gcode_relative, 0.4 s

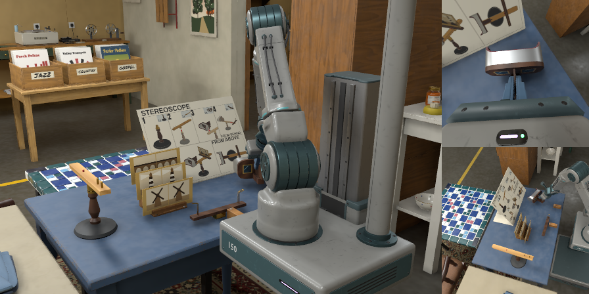R -222 -456 86, -21 -52 -83, -93 37 1, 3. Base. Camera 761 742 644, -54 -78 -30, -82 57 0

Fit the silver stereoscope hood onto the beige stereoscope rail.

G91 G1 X64.4 Y10.4 Z61.0 A8.7 B-0.3 C-19.5 S0.5
